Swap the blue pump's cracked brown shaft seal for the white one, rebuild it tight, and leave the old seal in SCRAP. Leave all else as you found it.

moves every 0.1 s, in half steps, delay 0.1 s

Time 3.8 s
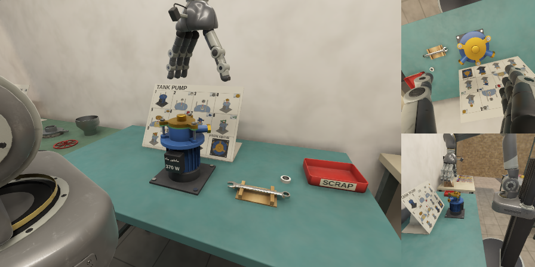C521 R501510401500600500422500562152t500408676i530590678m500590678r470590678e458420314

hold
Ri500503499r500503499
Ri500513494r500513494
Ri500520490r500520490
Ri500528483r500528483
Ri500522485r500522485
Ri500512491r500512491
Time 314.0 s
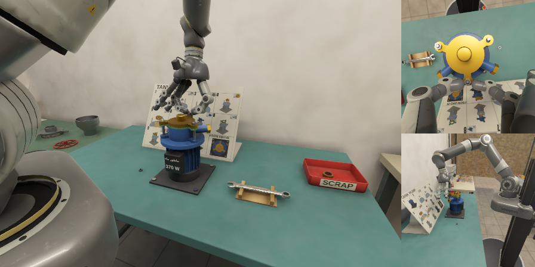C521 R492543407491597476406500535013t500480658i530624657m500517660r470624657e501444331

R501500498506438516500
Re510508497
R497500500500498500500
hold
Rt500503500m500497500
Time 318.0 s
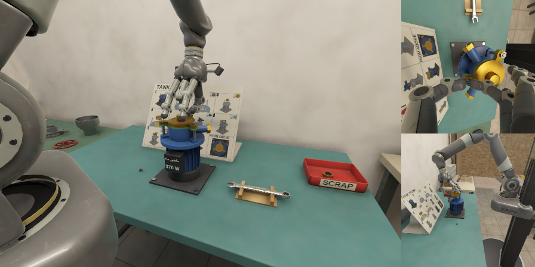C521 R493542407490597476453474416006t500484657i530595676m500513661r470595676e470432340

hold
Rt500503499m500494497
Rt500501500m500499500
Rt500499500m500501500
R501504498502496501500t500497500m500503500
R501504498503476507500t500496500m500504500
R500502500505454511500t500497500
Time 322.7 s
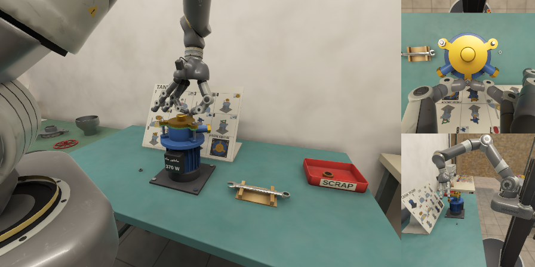C521 R492543407490597476413503549006t500483658i530617663m500513659r470619662e500443331

R502502501492594477500i500496502r500497502
R502502501492594477500t500503498i500496503r500496503e481490503
R503502500490596476500t500504498i500495503m500495498r500495503
R503502500490596476500t500505498i500494504m500494498r500494504
R503502500492594477500t500506497i500493504m500493497r500493505
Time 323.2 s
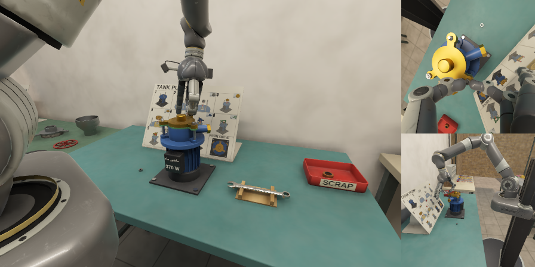C521 R493543407490596475500525597006t500483658i530609669m500513659r470613666e492439333

R501502498492594477500i500493504r500492505
R501502498490594476500t500507496i500493504m500492496r500493504e482492505
R500502500490596476500i500493503r500495503
R500502500491596474500i500494503r500494503
R500502500491594474500
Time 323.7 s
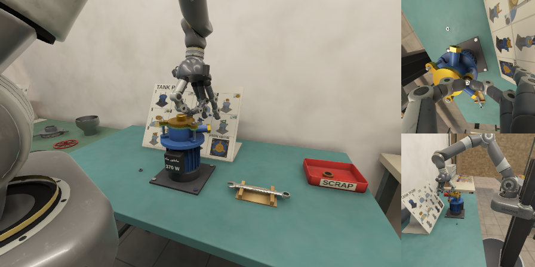C521 R493543407490596476582522553006t500483658i530598674m500512659r470603672e486436335

R500502500492594477500
R502502501492594477500i500498501r500496502
R502502501490594476500e484496506
R502502501490596476500r500496502
R503502500490594476500
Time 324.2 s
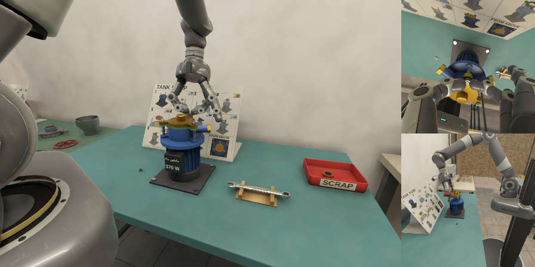C521 R493543407490597476593501463006t500484657i530595676m500513660r470597676e480434336

R501502498490594476500
R501502498490596476500
R501502498490594476500
R501504498490594476500e485498507
R501502498490596476500
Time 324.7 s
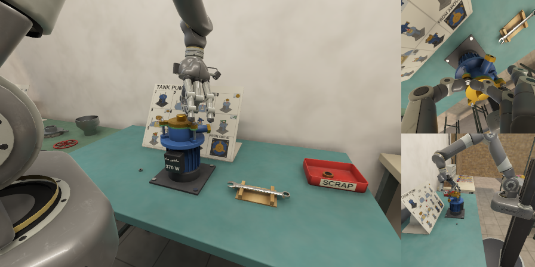C521 R493543407490597476534481408006t500484657i530595676m500513660r470595676e475433338

R501502498490596476500
R501502498489588478500
R501502498493554485500
hold
hold
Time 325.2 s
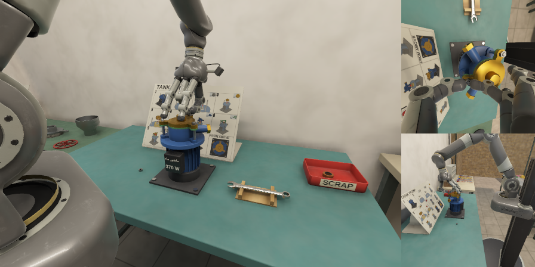C521 R493543407491597476453474415006t500484657i530595676m500513660r470595676e470432340

hold
Rt500503499m500495497
Rt500499500m500499500
Rt500498500m500502500
R501502498500494503500t500497500m500503500
R500502500503476507500
R500500500505454511500i500507497m500503500r500507497
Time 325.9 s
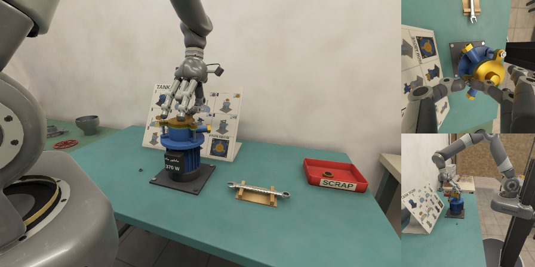C521 R493543407490597476457474414009t500482657i530595676m500515660r470595676e470432340

R500500500507430517500i500511494r500511494e519502491
R500500500508412523500i500512493r500512493
R503500500510404524500t500500501i500516490r500514491
R500500500510402524500i500514491r500516489
R500500500510402524500t500500501i500512492r500514490
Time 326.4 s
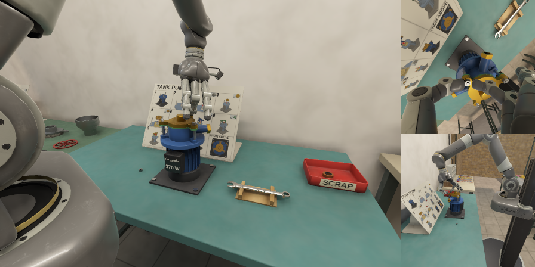C521 R493543407491597476544482412012t500481657i530614665m500517660r470614666e475433338

R502500501509402526500t500499501i500508494e526506494
R502500501509402526500
R500500500509402526500
R500500500510402524500
R500502500510404524500i500501499
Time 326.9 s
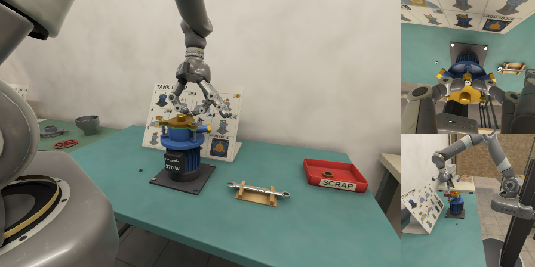C521 R493543407491597476599506487013t500481658i530622660m500517660r470622660e482434336

R500500500509404526500i500502499r500501499e527510492
R502500501510402524500r500502498
R502500501510402524500i500501499
R497500500507402525500
R499500502509402526500i500502498r500501499e528512495
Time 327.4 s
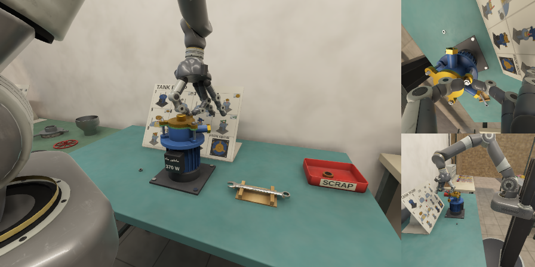C521 R493543407491597476563525574013t500481658i530621660m500517660r470624658e488437334

R499500502510404524500i500504496
R500500497510404524500
R498500499510402524500
R500500500508402523500i500505496e529516493
R498500499508410523500
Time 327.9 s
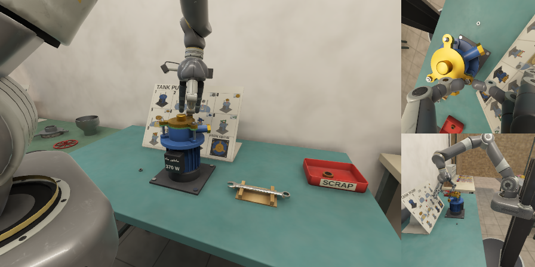C521 R493543407491597476470520593014t500481658i530622659m500518661r470624657e495440332

R500500500504446515500i500503497
R500500500499482504500m500499499
R499500502500498500500
hold
R500500497
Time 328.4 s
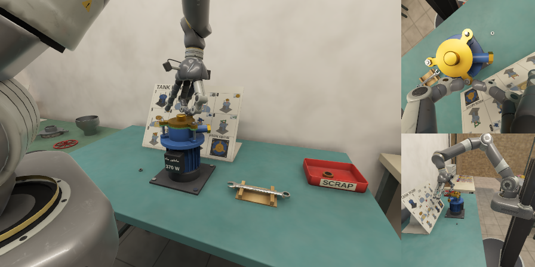C521 R493543408490597476447515583013t500480658i530625656m500517660r470624657e497441332

hold
R500500500t500504500m500496501
Rt500505500
Rt500505500m500495501
Rt500499500m500495500
R500502500498504499500t500500499m500499499
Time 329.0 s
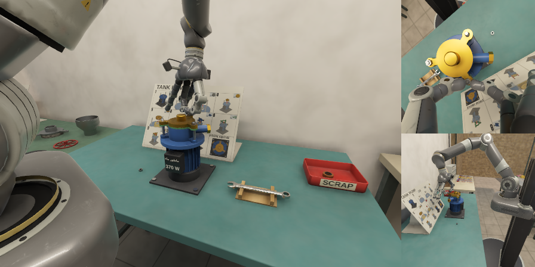C521 R493543407490597476447516584007t500483659i530625656m500513660r470624657e497441332

R500502500497522493500t500502498i500497503m500496497r500498502
R500502500496546488500t500504498i500493506r500493505
R501500498494570484500i500493506m500496498r500493506
R501500498491588479500i500494505m500495498r500492506
R500502500490596476500t500504498i500493506m500494497r500493505
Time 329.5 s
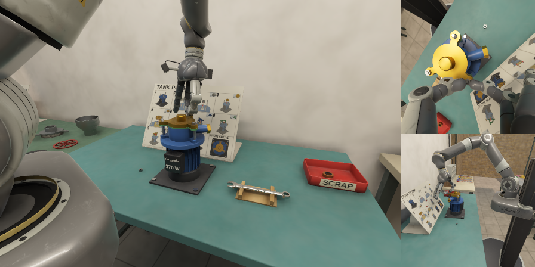C521 R493543407491597476480522595006t500483658i530620661m500513660r470619662e494440332

R500502500491596474500i500492506m500493497r500492506e482490505
R501500498492596477500t500505498m500493497r500492505
R501500498492596477500t500506497m500492496r500492505
R500500500491596474500i500495503m500491496r500492505
R500502500491596474500i500494504r500492505
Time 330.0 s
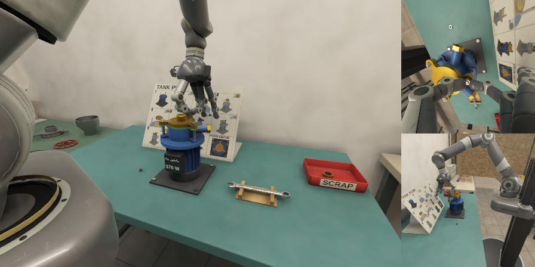C521 R493543407490597476569524568006t500483658i530611668m500512660r470607669e488437334

R500502500490596476500i500493504r500492504
R500502500490596476500e482494505
R500502500491596474500i500496502m500491495r500495502
R501502498491596474500i500496502
R501502498490596476500i500496502r500497501
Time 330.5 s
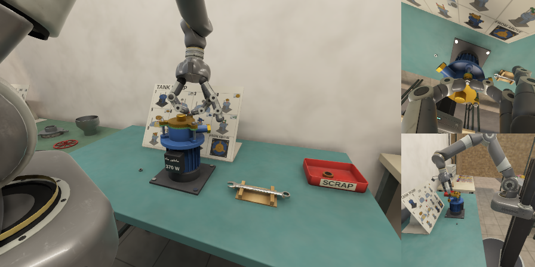C521 R493543407491597476598505481006t500484658i530603673m500513660r470597675e481434336

R501502498490596476500
R501502498490596476500i500496501
R501502498490596476500e487498505
R501502498490596476500i500496501
R501502498490596476500
